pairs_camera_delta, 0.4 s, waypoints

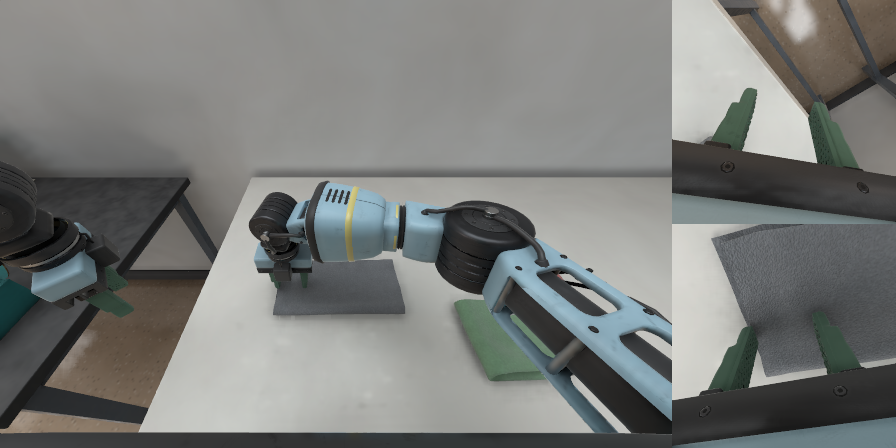R -106 138 545, -1 70 71, 100 0 2, 53. L -363 120 385, 0 69 72, -64 -55 53, 50. Base. Head 0 46. Camera 1319, 0 -70 -72

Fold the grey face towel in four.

R: position x=+0 y=+12 z=+13 rotation rx=+0.0 ry=+0.3 rz=+0.4 grip=-3 | L: position x=+0 y=+0 z=+0 | base forward=+0 left=+0 turn_left=+0.0 | head pan=+0.0 tilt=+0.1
